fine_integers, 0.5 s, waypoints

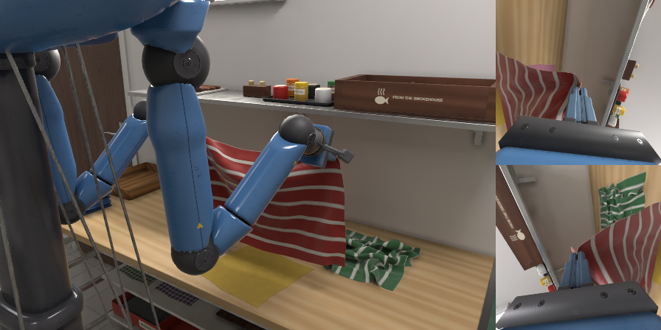R 502 -338 431, 89 0 -45, -45 5 -89, 2. L 524 125 430, 89 0 -45, 45 -5 89, 2. Base. Camera -451 -697 724, 80 51 -30, 53 -84 -2
50232,-33820,43054,-15040,15737,-9218,245,52435,12534,42991,15967,15120,9773,209,0,0,0

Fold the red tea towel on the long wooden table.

50243,-33795,43069,-15038,15725,-9233,76,52427,12548,43012,15957,15119,9777,411,-2095,12553,13
